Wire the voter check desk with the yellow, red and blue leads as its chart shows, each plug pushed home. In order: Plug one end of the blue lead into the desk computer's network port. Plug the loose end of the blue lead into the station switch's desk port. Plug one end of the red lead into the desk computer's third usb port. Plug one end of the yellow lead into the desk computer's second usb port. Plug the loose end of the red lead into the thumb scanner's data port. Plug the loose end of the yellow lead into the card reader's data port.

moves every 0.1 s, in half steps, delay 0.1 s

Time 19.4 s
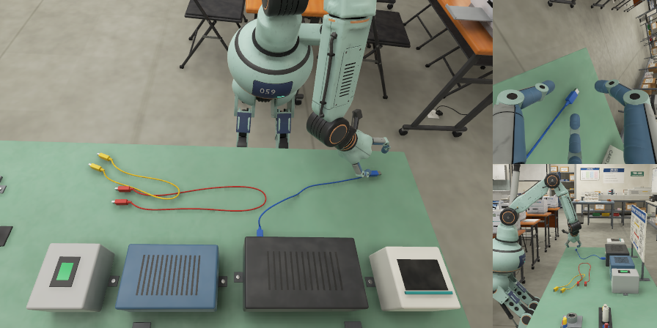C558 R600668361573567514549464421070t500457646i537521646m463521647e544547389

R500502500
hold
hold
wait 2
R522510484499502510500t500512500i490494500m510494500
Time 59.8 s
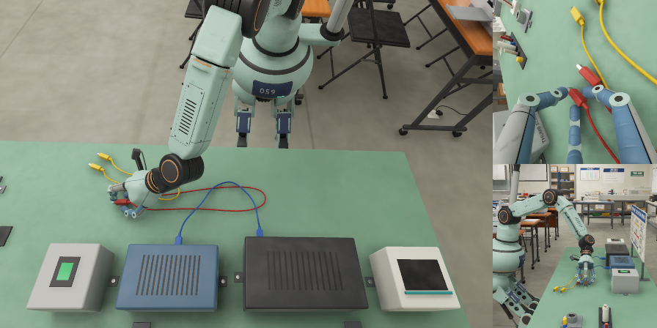C558 R426678324427568496568573503027t500479647i519511646m481511647e499573380

Rt500503499
hold
Rt500501502i499500502m501500502
Rt500500501i500501500m500499500
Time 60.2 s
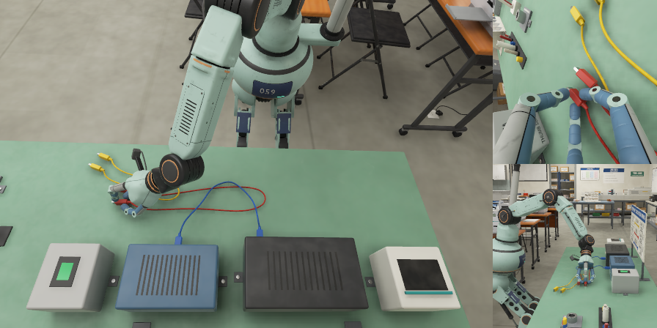C558 R426679324427568496568573504018t500482645i515508645m485509645e499573380

Rt500502499i498499499m502498499
Rt500501500i499500500m501499500
R500502500t500503499i497499499m503499499
R500504500i498499500
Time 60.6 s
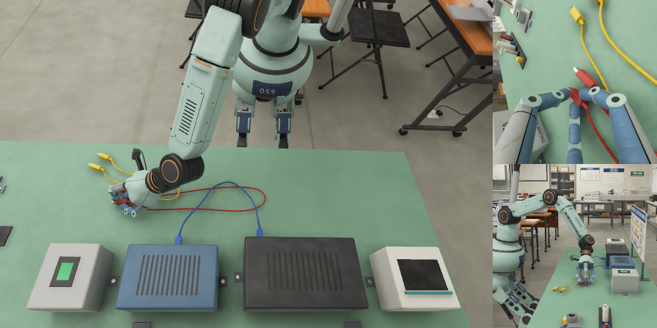C558 R426679324427568496568573504016t500484645i514508645m486507645e499573380

hold
Ri498499500
hold
hold
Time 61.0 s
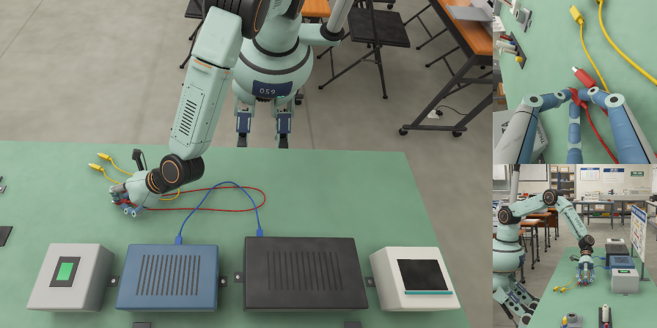C558 R426679324427568496568573504013t500486645i513506645m487507645e499573380

hold
Rm502499500
hold
hold
Rt500501500i498500499
Rm503500499
hold
Ri497500499
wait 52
R506474500505494506500
R516448501513486512500
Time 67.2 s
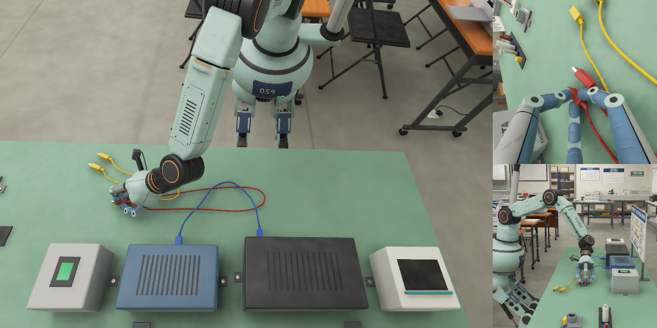C558 R426679324427568496568573504012t500487645i513506645m488506645e499573380

R541434502521478521500
R565434505527472527500
R584444507530470530500
R594460508532468531500
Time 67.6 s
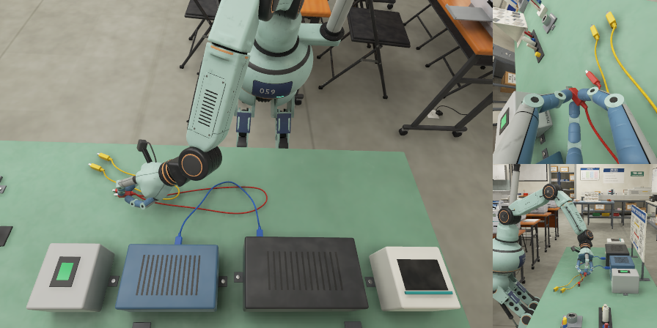C558 R434666325419558493555580524012t500487645i513506645m488506645e507563381

R598472507530470530500
R600480508530470530500
R605484507530470530500
R604490509529472528500
